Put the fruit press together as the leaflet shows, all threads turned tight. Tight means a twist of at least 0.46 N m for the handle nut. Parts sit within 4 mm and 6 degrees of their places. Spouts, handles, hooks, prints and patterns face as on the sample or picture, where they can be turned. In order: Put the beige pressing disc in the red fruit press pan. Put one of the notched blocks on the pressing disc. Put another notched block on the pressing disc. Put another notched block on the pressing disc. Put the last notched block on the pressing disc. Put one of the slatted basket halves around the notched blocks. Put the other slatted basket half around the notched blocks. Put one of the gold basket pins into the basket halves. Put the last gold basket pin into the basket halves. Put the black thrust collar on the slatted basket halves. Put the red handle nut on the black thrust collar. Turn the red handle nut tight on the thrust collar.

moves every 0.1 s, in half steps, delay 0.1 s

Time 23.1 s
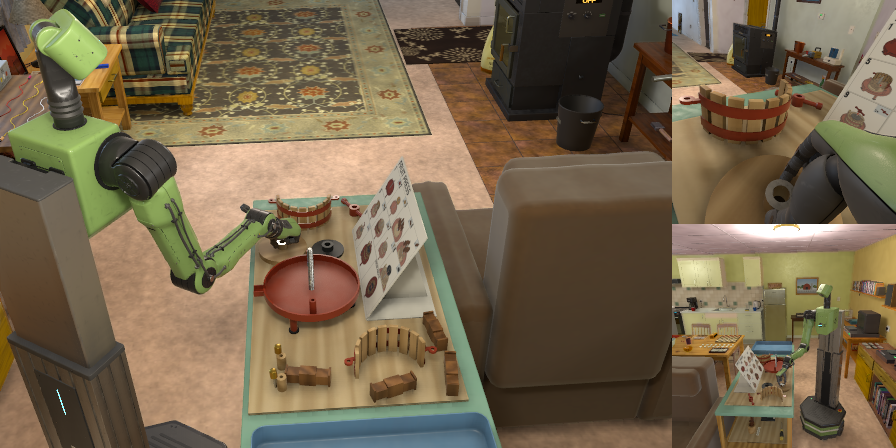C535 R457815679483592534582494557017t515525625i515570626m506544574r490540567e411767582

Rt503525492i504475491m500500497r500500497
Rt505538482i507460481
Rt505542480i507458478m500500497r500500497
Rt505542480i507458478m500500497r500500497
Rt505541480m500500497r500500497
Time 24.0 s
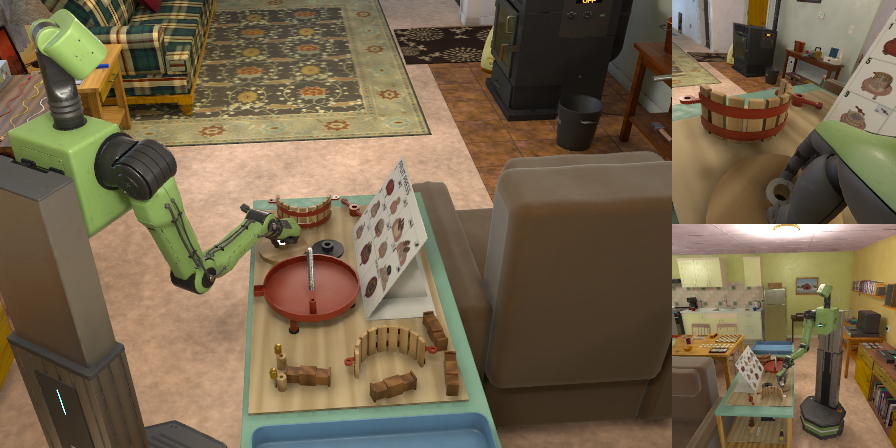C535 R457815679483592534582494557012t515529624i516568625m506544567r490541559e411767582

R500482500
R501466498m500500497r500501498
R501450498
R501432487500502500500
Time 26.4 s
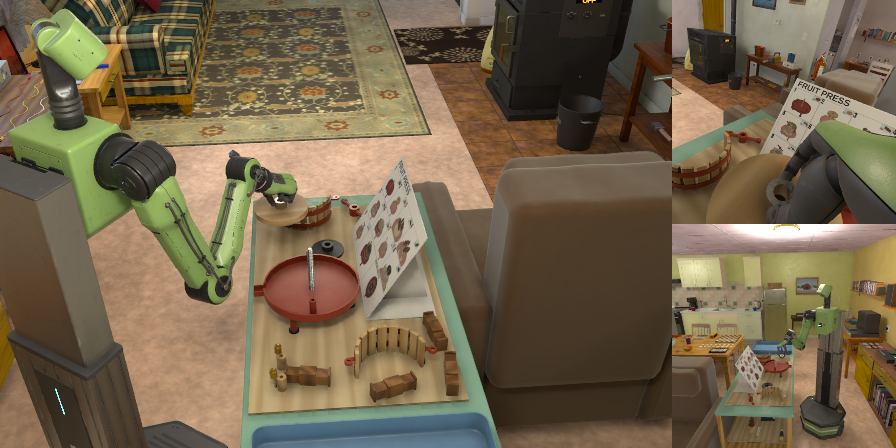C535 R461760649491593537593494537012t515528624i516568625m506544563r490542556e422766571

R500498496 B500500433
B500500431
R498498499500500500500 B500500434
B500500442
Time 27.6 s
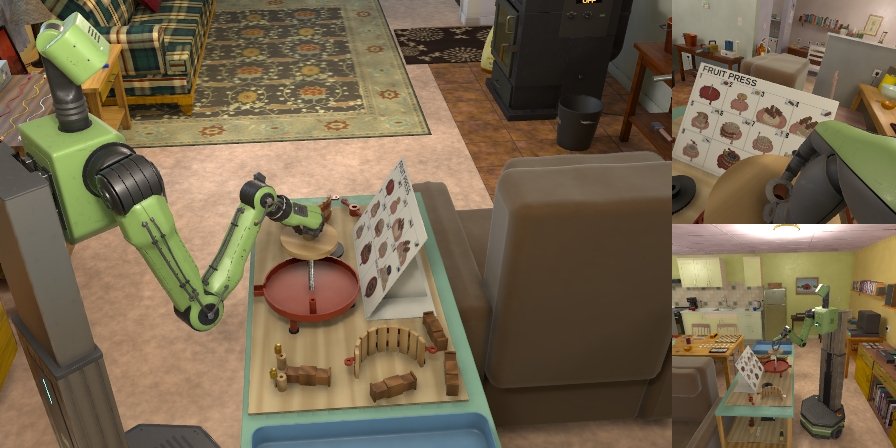C535 R480760613503592538600494507013t519529624i515568625m506545563r490543556e419766550

hold
hold
R500510500500500500500
R500518500500500502500t501540480i509457477
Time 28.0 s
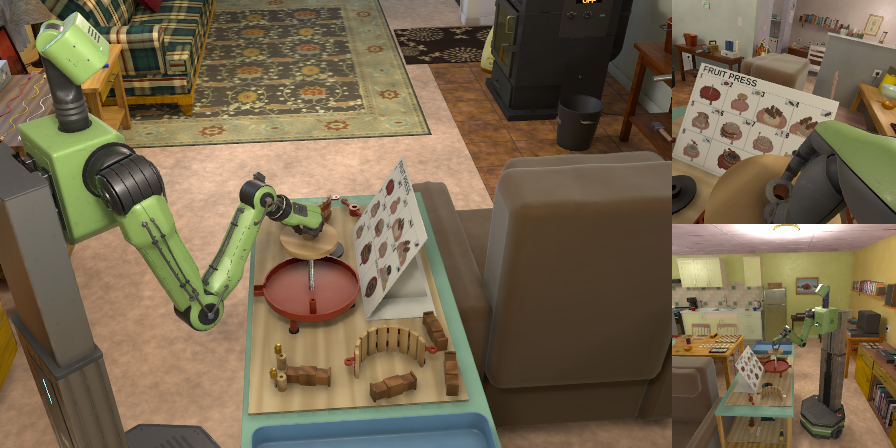C535 R480760613503592538600494507013t519529624i515568625m506545563r490543556e419766550

R498516500
hold
hold
hold
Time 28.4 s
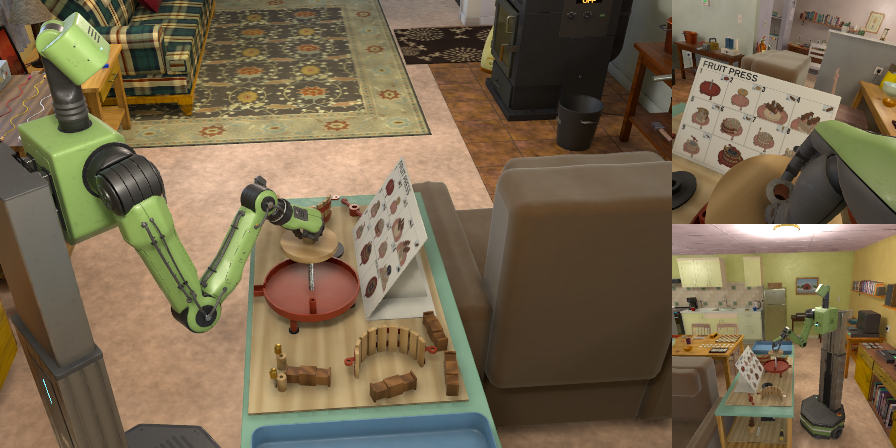C535 R480763613502593538600495507013t517529624i515568625m506545563r490543556e417767549

hold
R500500500499496496500
R500506500500492492500t501540480
R498512500
R498514500
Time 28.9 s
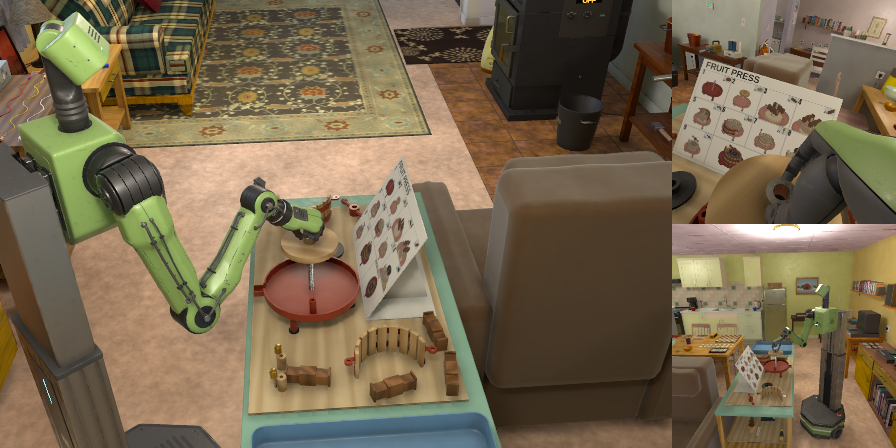C535 R480763613503593538599493510013t517529624i515568625m506545563r490543556e416767548

R498516500
R500516500500498500500
R500518500
R500522500
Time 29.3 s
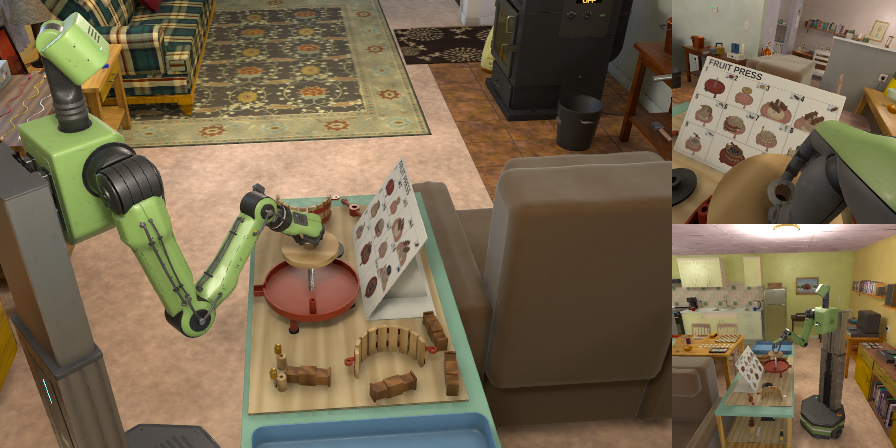C535 R480767613504593538599492511013t514529624i515569625m506545563r490543556e414767546

R498534500500498500500
R500548500
R500556498500498500500
R500556498500496498500
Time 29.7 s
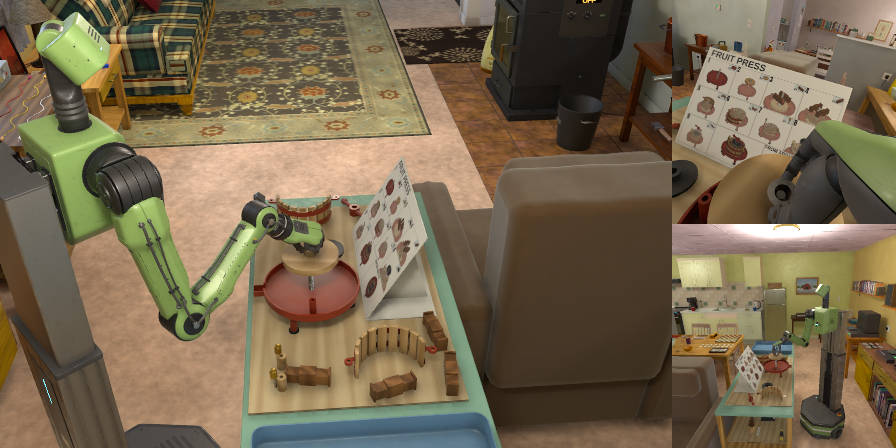C535 R480776613503593538599492513012t514529624i515569625m506545563r490543556e409768543

R498558498
R500558500
R500556500500498500500
R500552500500498500500
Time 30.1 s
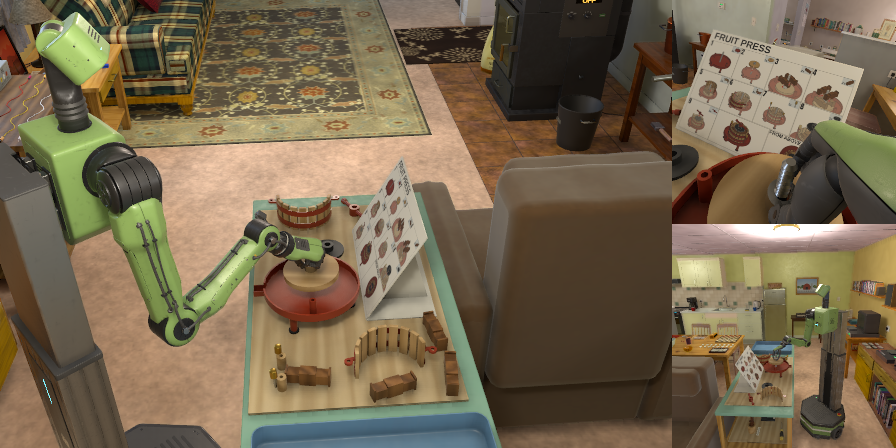C535 R480787613502593538599492514012t514529624i515569625m506545563r490543556e406768540

R500542498500498500500
R500530498
R500520500
R500516500
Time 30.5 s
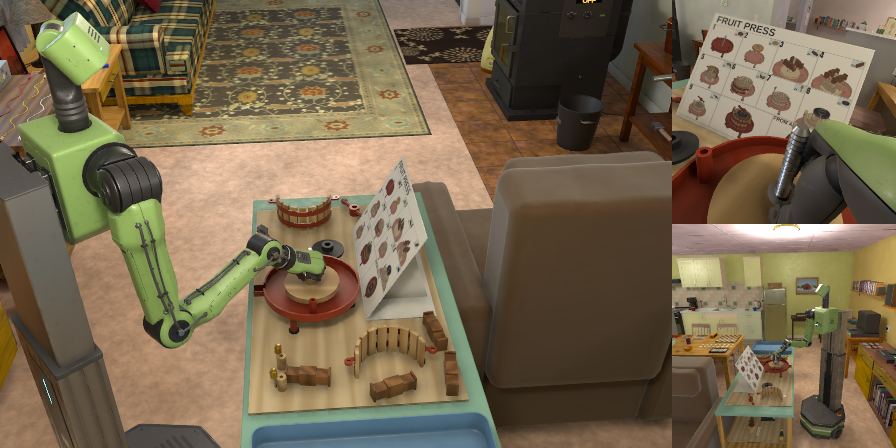C535 R480796613502593538598492516012t513529624i515569625m506545563r490543556e403769539

hold
R498502498
hold
hold
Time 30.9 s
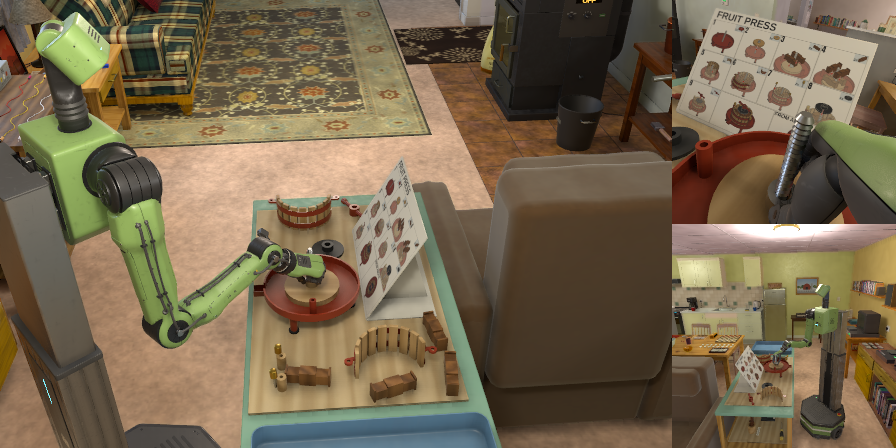C535 R480799613501593538598492516012t514529624i515569625m506545563r490543556e403769539

R500500500t504530487i507465485
Rt501511497i502487497
Rt500499500i500501500
Rt499499500i500503500
Rt499498500i500503500
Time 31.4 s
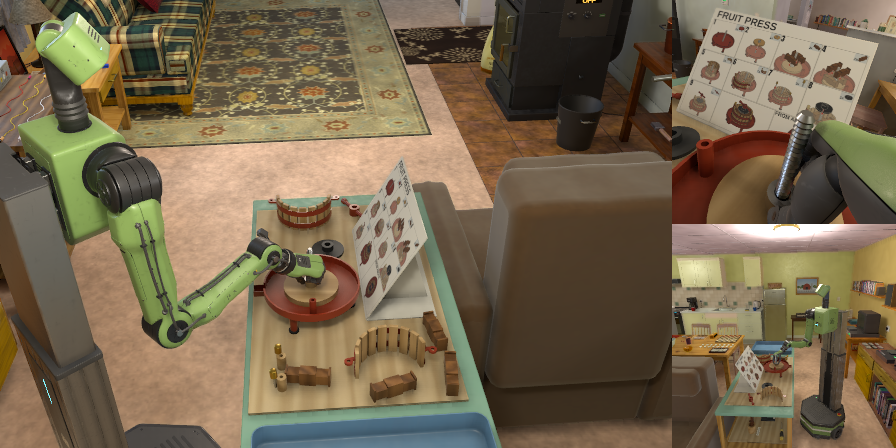C535 R480799613501592538598492516016t514527624i514571625m506545563r490543556e403769539

Rt500497500i500504500
Rt500488500i500508500m500499505r500498504
Rt501491500i500506500m500498507r500499505
R500500500i500501500m500498508r500499505
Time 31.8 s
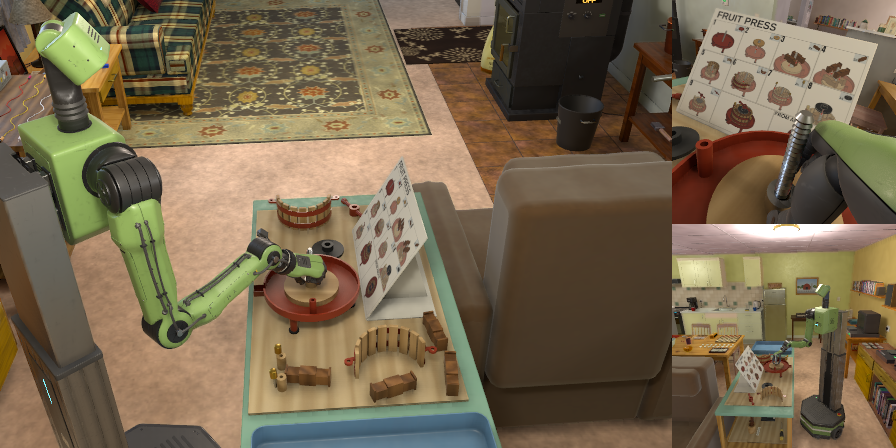C535 R480799613501592538598492516026t514520624i514577625m506544566r490542558e403769539

Ri501498500m500500506r500499505
Rr500499504
Rm500501502r500499504
hold
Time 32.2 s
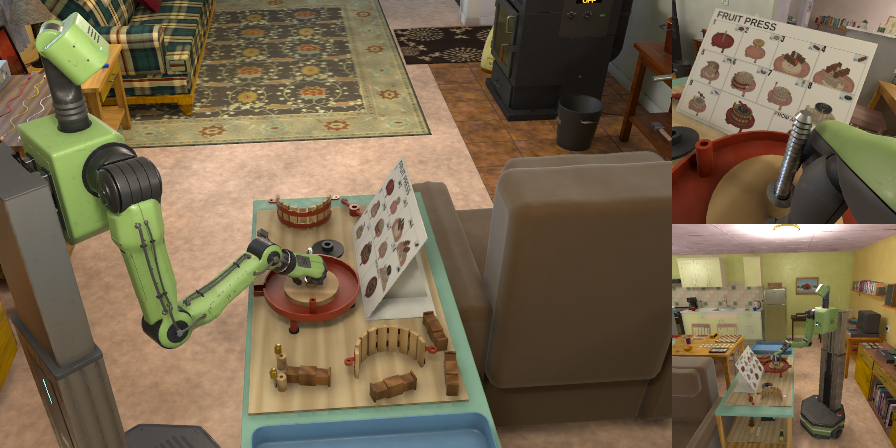C535 R480799613502593538598492516028t514516624i515577625m506543573r490541564e403769539

Rm500500501
hold
R500496500i500501500
R500478498
R503462495500504502500
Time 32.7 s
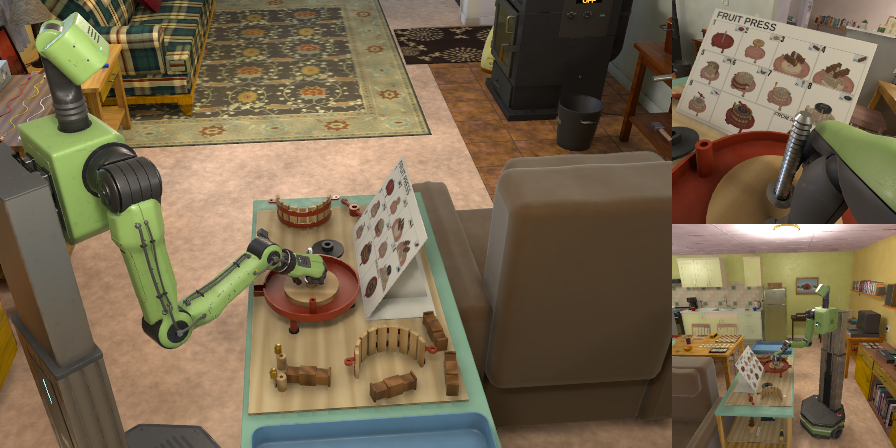C535 R480798613502593538598492516029t514516624i515577625m506544574r490540566e403769539

R518466473497514505500
R535482450494524509500
R548494434494530511500
R553500429494534511500
